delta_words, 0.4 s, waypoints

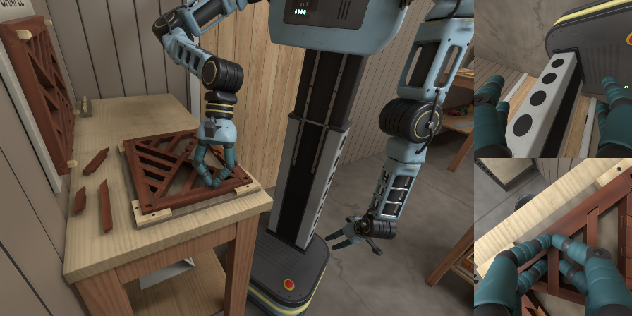R -33 314 418, -5 92 -38, -99 0 13, 0, tips 19 -8 131, 19 6 130, -19 14 131, -19 -13 131. L 440 658 587, 5 80 60, -80 39 -45, 112, tips 19 66 131, 19 -66 131, -19 -66 131, -19 66 131. Base. Camera 1220, 3 52 85, 100 -6 0

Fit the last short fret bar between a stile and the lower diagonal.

R left 1 away 1 open 16t500492500i500512501m500503500r500496500 L right 0t500500500r500500500 B500500500
